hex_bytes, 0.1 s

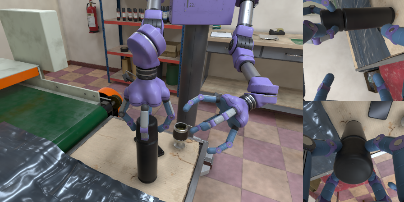R -12 383 510, 0 100 0, 100 0 -8, 65, tips 0 -43 177, 43 0 177, 1 42 177, -43 0 177. L 167 399 526, -88 35 -32, -1 67 75, 140, tips 0 80 179, 79 0 179, 0 -79 179, -79 0 179. Camera 619, 0 49 87, 100 -1 0

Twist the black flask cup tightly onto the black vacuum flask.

800800800800800999BE580080080080080080080080080080080080080080080080080080048E800800800800800800800800800800800800
